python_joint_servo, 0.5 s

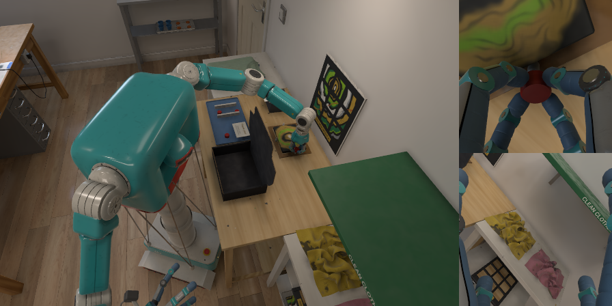R joints 0 38 50 117 -63 87 -126, 337 -415 386, 57 82 -9, 82 -58 -4, 126, tips 0 -73 123, 72 0 123, 0 72 123, -72 0 123. L joints 53 49 -59 63 -105 76 64, 539 386 45, 1 0 -100, 74 67 0, 21, tips 0 17 122, 17 0 121, 0 -17 123, -17 0 123. Torso joints 513. Base. Camera 453 -502 1058, -18 59 -78, 96 29 0
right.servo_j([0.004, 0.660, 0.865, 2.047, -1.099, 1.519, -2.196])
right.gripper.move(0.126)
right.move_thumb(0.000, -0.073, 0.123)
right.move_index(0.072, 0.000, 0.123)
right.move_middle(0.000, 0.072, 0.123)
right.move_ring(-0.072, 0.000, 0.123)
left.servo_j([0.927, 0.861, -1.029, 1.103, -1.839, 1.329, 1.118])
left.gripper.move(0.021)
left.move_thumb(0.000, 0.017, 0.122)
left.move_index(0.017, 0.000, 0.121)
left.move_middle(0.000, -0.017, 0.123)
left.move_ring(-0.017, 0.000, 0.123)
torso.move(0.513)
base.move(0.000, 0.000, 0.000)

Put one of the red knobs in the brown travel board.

right.servo_j([0.004, 0.661, 0.866, 2.047, -1.099, 1.518, -2.195])
left.servo_j([0.920, 0.855, -1.033, 1.096, -1.841, 1.321, 1.115])
left.gripper.move(0.022)
left.move_thumb(0.000, 0.020, 0.122)
left.move_index(0.018, 0.000, 0.122)
left.move_middle(0.000, -0.018, 0.123)
left.move_ring(-0.018, 0.000, 0.123)
